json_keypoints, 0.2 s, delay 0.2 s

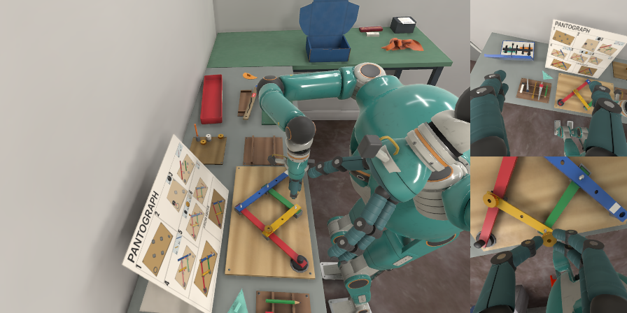R 354 69 111, -1 0 -100, -26 -97 0, 15, tips 0 -17 145, 12 14 146, -12 14 147. L 378 376 434, 68 -2 -74, 3 -100 6, 126, tips 0 75 145, 12 -74 147, -12 -74 147. Base. Camera 505 652 809, 3 -73 -68, -100 2 -6
{"right": {"points": [355.6, 68.5, 231.1, 358.8, 85.3, 111.1, 350.0, 52.0, 111.1], "thumb": [0.0, -17.3, 144.9], "index": [11.5, 14.3, 145.9], "middle": [-11.5, 14.4, 146.6]}, "left": {"points": [297.0, 378.7, 522.5, 380.8, 303.6, 438.5, 375.7, 449.3, 430.1], "thumb": [0.0, 75.1, 145.4], "index": [11.5, -74.1, 146.5], "middle": [-11.5, -74.1, 146.5]}, "base": [0.0, 0.0, 0.000]}

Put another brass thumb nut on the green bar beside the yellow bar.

{"right": {"points": [349.7, 78.1, 221.7, 349.3, 88.9, 101.8, 345.9, 69.1, 101.7], "thumb": [0.0, -9.3, 141.9], "index": [11.5, 8.9, 144.0], "middle": [-11.5, 6.6, 144.2]}, "left": {"points": [297.1, 378.3, 522.7, 380.9, 303.1, 438.7, 375.9, 448.8, 430.3]}, "base": [0.0, -0.1, 0.000]}
